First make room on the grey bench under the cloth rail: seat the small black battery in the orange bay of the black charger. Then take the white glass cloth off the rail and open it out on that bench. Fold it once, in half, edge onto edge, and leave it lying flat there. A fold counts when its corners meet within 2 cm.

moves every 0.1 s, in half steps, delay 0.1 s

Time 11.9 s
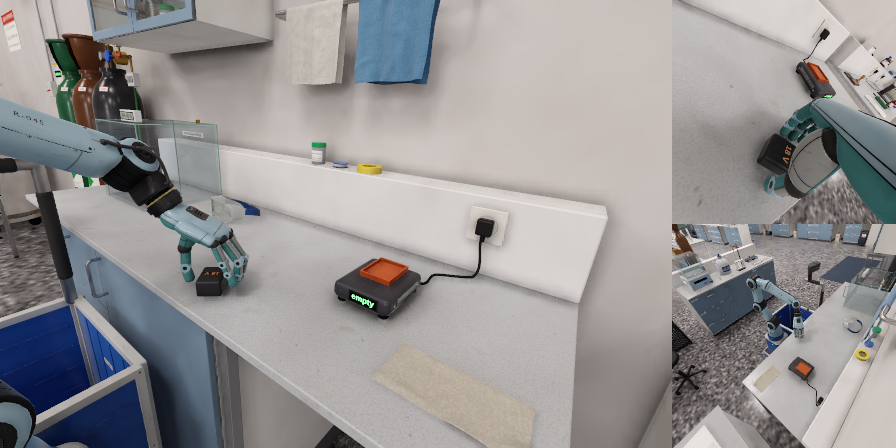C519 R439584400500600500599500512074t518510648i525602649m505602649r485602644l467606630e366494299

Rt500505500i500496500m500495500r500495500l500498500
Ri500496500m500495500r500495500l499500499
Rt500504500i500495500m500495500r500495500l499502498
Rt500504500i500495500m500495500r500495500l499504498
Rt500504500i500495500m500495500r500495500
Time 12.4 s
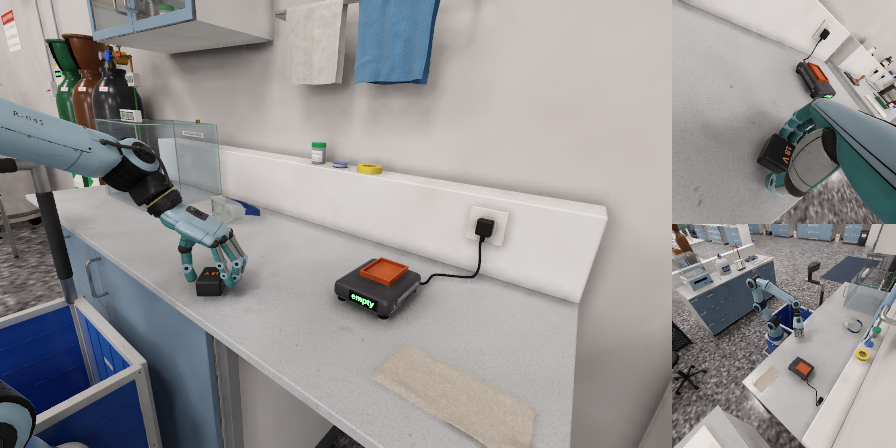C519 R439584400500600500599500512064t518514648i525597649m505596649r485596644l468600632e366494299

Rt500504500i500495500m500495500r500495500l500498499
Rt500504500i500495500m500495500r500495500l500495500
Rt500504500i500494500m500495500r500495500l500495500
Rt500504500i500494500m500495500r500495500l500495500
Rt500504500i500494500m500499500r500495500l500495500
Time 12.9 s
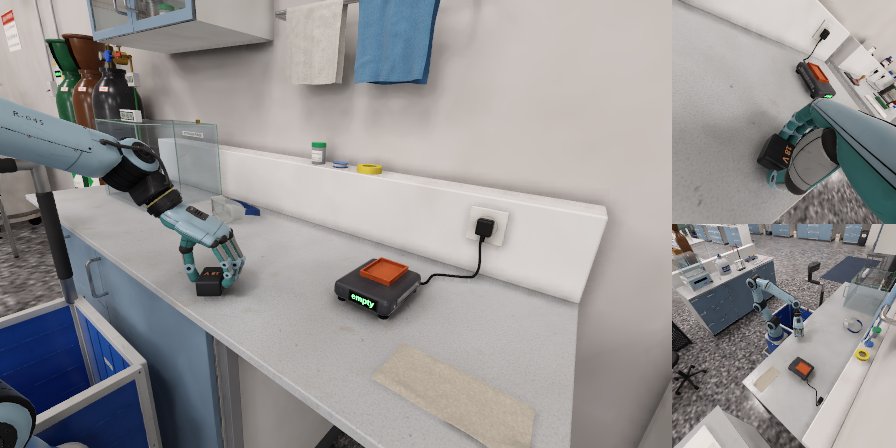C519 R439584400500600500599500512051t518520648i525589649m505588649r485588644l467598630e366494299

Rt500501500i500499500m500499500r500495500l500495500
Rt500511498i500495499m500497499r500499500l500493500
Rt501522495i500490497m500494498r501498500l500491500
Rt502528493i499486496m500493497r501497499
Rm500493498
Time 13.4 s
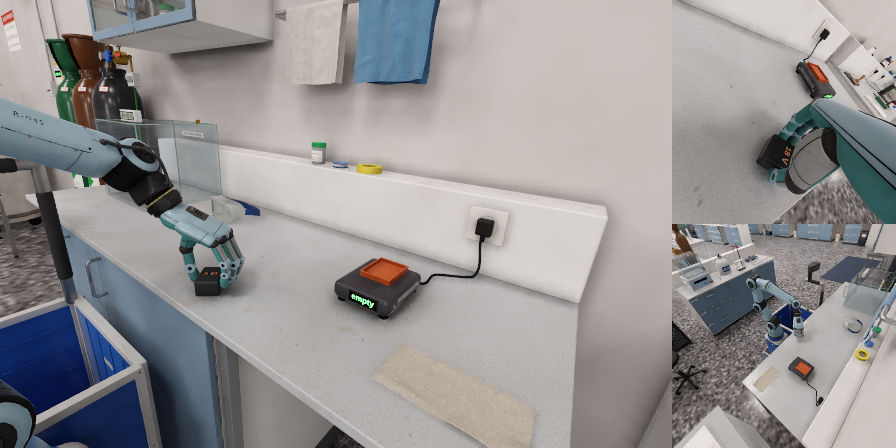C519 R439584400500600500599500512045t518523648i525586649m505586649r485585645l467588630e366494299

Rt501527494i499484497m500491498r500496499l500497500
Ri500484497
Rt500526494
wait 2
R518480501
R541458501
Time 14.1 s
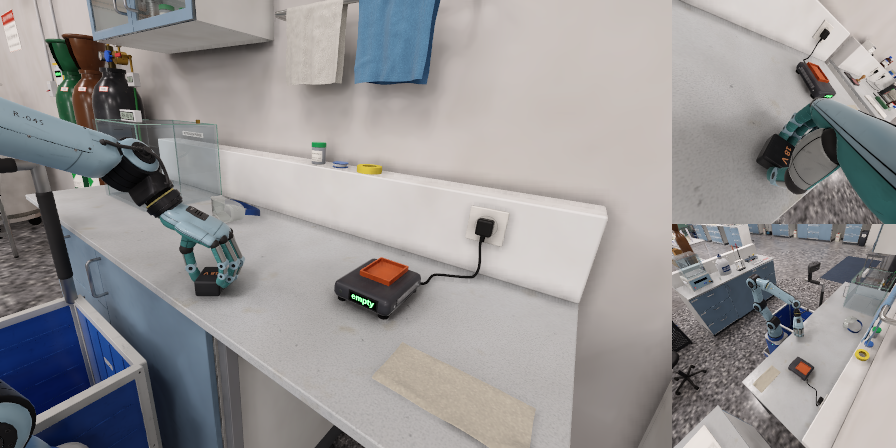C519 R439585400500600500599500512044t519523648i525586649m505585649r485585645l467582630e366494299

R566430501
R583412501
R598408501499490499500
R602414503499478499500
R595442501499458499500
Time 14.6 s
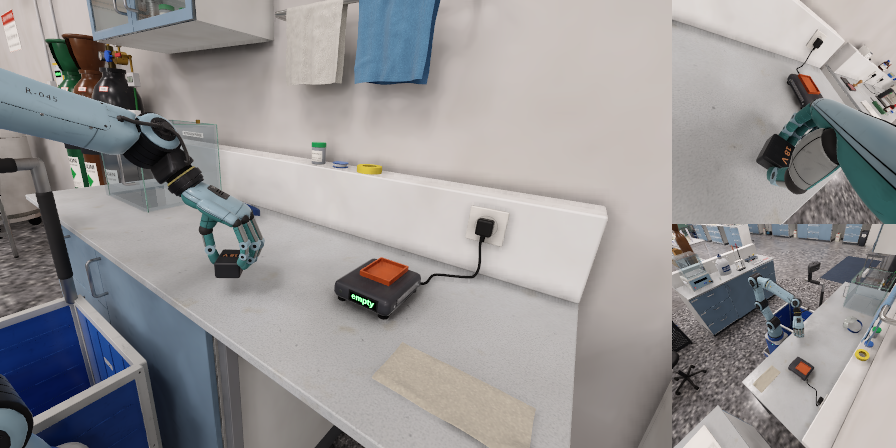C519 R450574401499600500599501512044t519523648i525586649m505585649r485585645l467582630e364492304

R581466501501444499500t499527494
R568488500501436499500
R562494500503436497500
R559498500503436497500
R558498499503438497500
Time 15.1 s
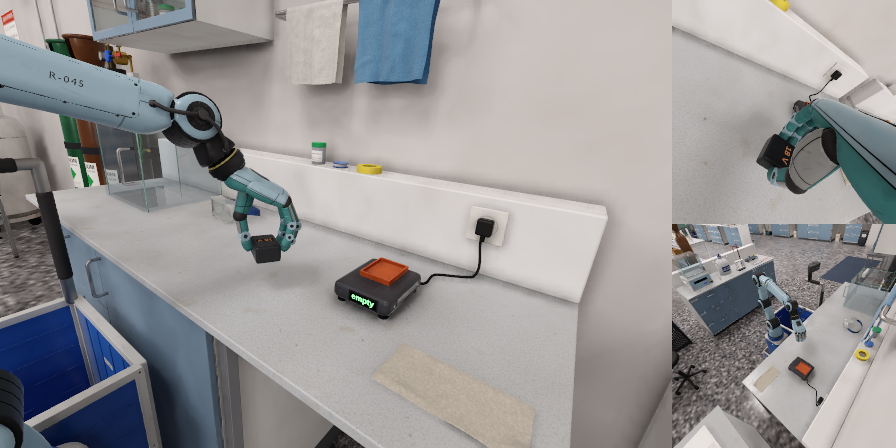C519 R468565401498600499588502548044t518523648i525585649m505585649r485585645l467582630e363489313

R559500500501436499500
R561500501500432497500
R564500501501430499500
R564498501501428499500
R564500501501426499500
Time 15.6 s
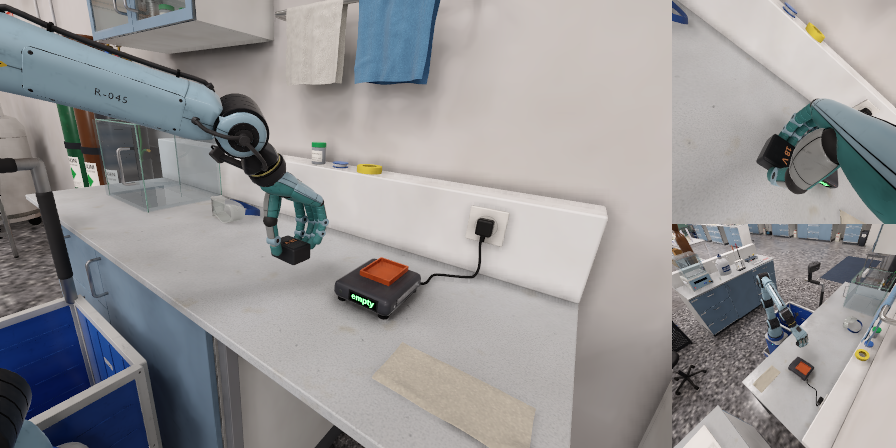C519 R479565401499600499561501579044t518523648i525585649m505585649r485585645l467582630e373488324

R564500501501426499500
R565500500500426500500
R565500500500428500500
R564502501500428500500
R564502501500428500500
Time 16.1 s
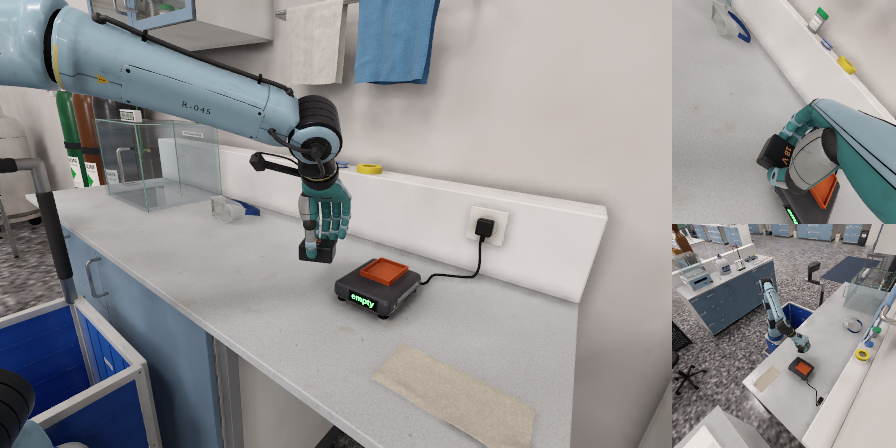C519 R494565402500600500508500600044t518523648i525585649m505585649r485585645l467582630e396489333

R564502501500426500500
R565502500499426501500
R564502501499426501500
R565500503499428501500
R564502501499430501500
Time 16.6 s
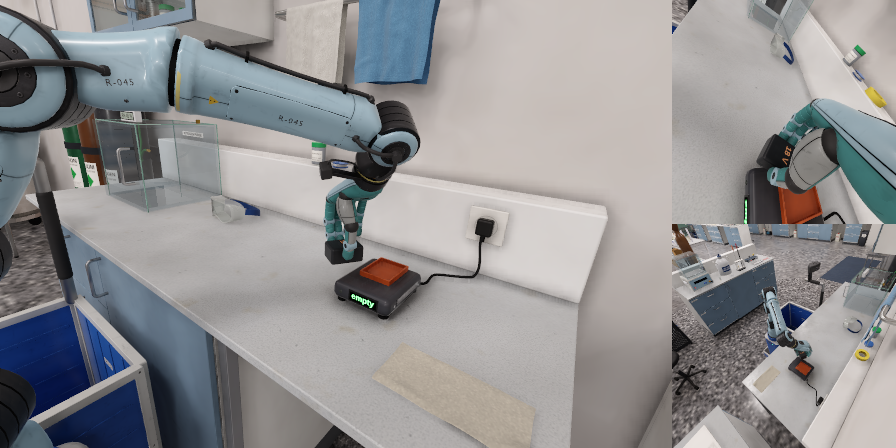C519 R507565402501600500457500590044t518523648i525585649m505585649r485585645l467582630e422496341

R564502501499434501500
R561504501499444501500
R559504503499462501500
R558506501500478500500
R554506500
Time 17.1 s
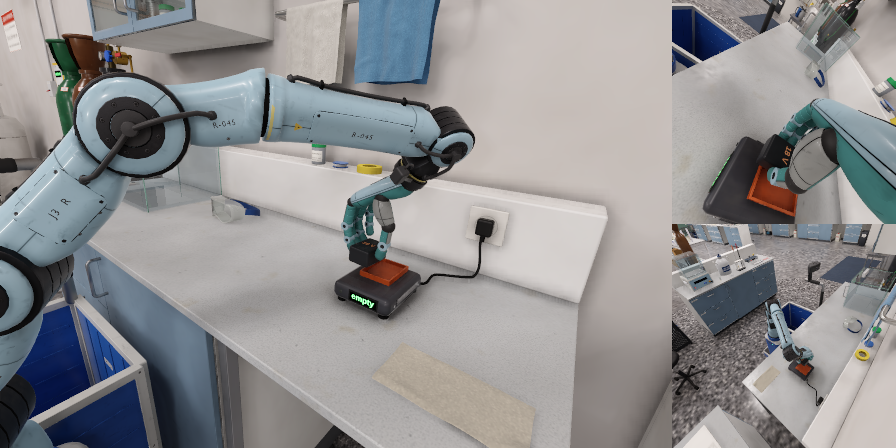C519 R520566402500600500422500563044t518523648i525585649m505585649r485585645l467582630e444508350

R542506500
R525504500
hold
R503498500
hold
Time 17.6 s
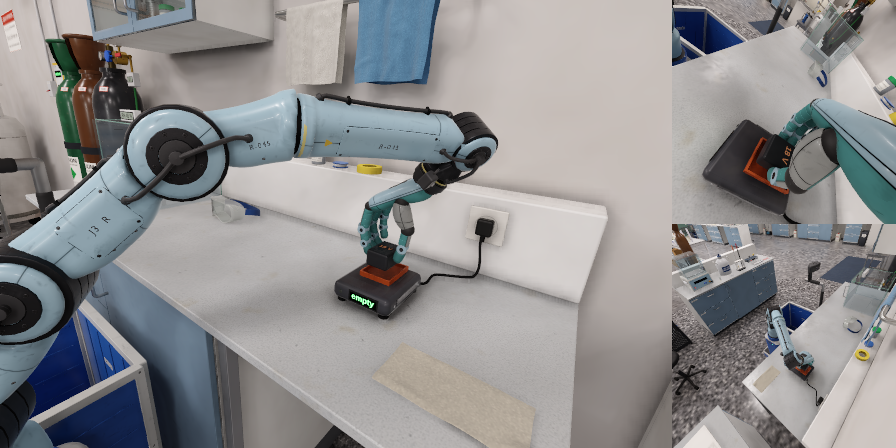C519 R528567402500600500420500560044t518523648i525585649m505585649r485585645l467582630e453515352

hold
R501510501
R504522501
R504530501
R503526500
R500516500
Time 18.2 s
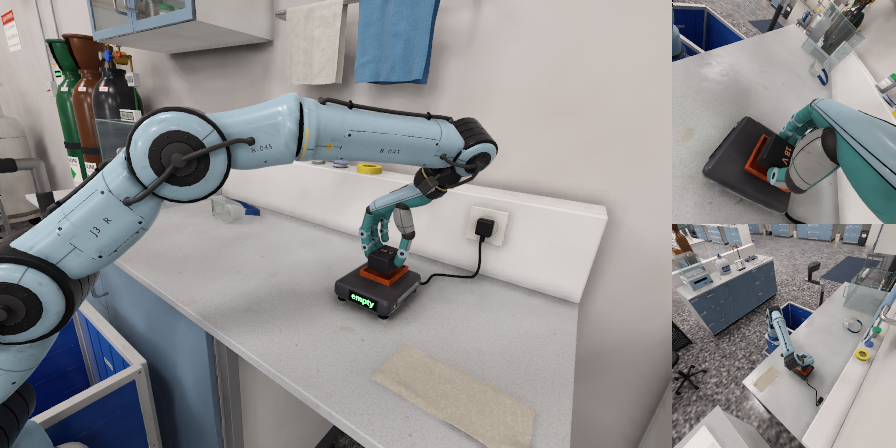C519 R529569403500600500420500560044t518523648i525585649m505585649r485585645l467582630e453515352

hold
hold
hold
R500500500t499521496i500489498m501494499r500497499
Rt500507499i500496499m500498499r500499500
Rt500499500i500501500m499500500r500501500
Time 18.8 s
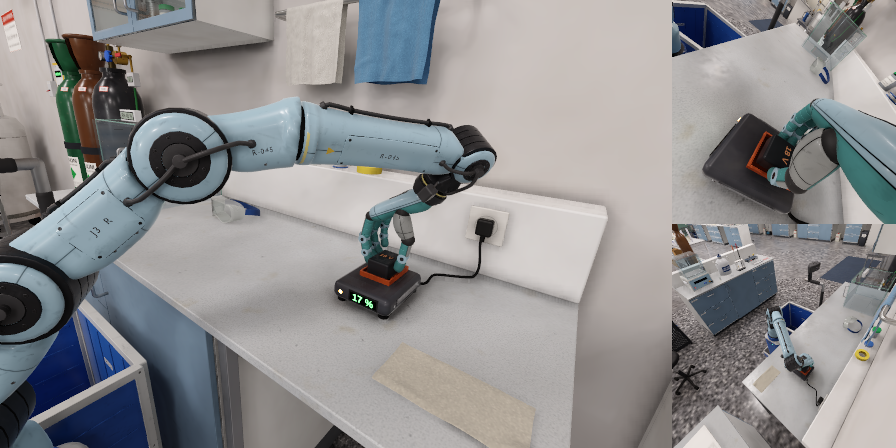C519 R529572403500600500420500560045t518523648i525586649m505586649r485585645l467582630e453515352

Rm500501500l500501500
Rt500499500i500501500m500501500r500501500l500502500
Ri500501500m500501500r500501500
Rt500498500i500503500m500503500r500503500l500504500
Rt500494500i500506500m500506500r500507500l500509500
Rt500492500i500509500m500509500r500510500l501512500
Rt500494500m500508500r500509500l500513500
hold
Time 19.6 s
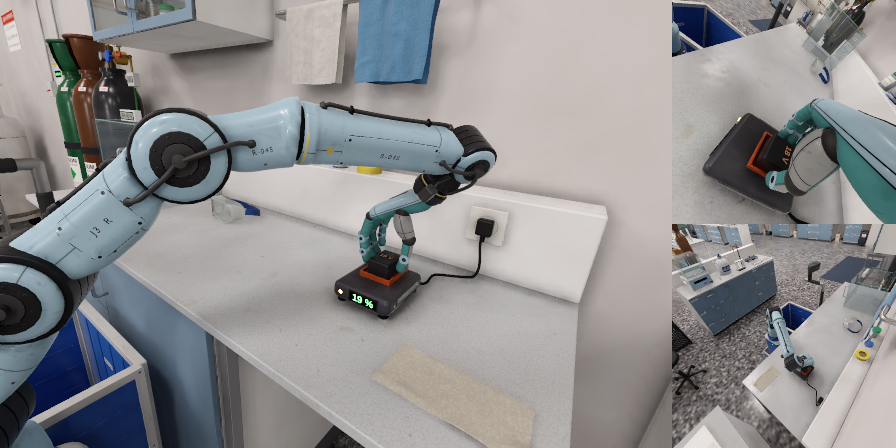C519 R529572403500600500420500560059t518516648i525593649m505593650r485593645l467592630e453515352

hold
Rt500501500
Rt500501500
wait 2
R497472497t500504500i500497500m500496500r500496500l500497500
R494444494500500497500t500507500i500493500m500492500r500493500l500493500
R489422494504502487500t500510500i500490500m500490500r500490500l500491500
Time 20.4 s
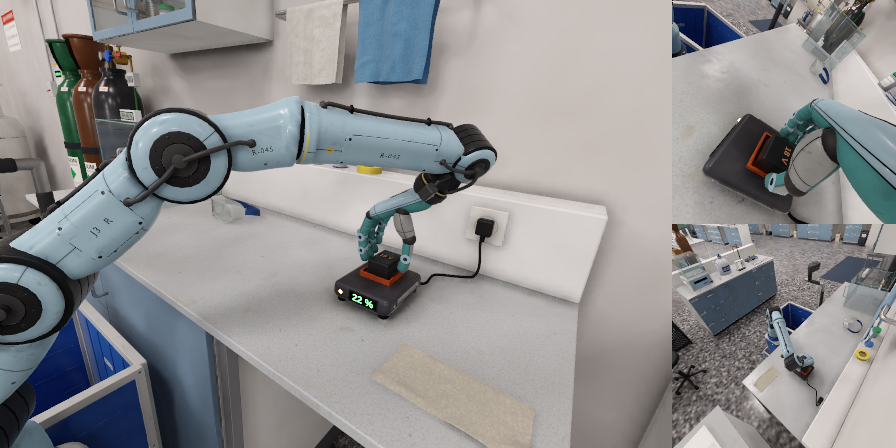C519 R529572403500600500420500560065t518515648i525597649m505597650r485597645l467599630e453515352

R482422499507504476500t500511500i500489500m500489500r500489500l500490500
R476432507513506465500t500511500i500489500r500489500l500490500
R470442518514506458500t500504500i500494500m500494500r500495500l500495500
R466452528513504453500t500503500i500496500m500495500r500496500l501496500
R460456537511502452500t500502499i500498499m500498499
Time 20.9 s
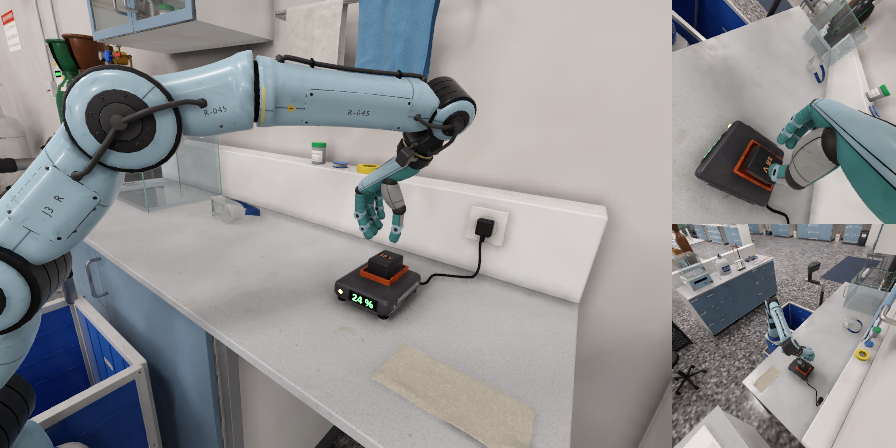C519 R526558403517598506422510562035t518529648i525581649m505583650r485582645l467585630e441506349

R458462542510498450500t500509498i500494499m500497499
R458462545508496449500t500502500i500499500m500499500l500499500
R456464547507494450500t500503500i500498500m500498500
R456464550506494449500t500497501i500503500m500501500
R455464551504492450500i500502500m500501500
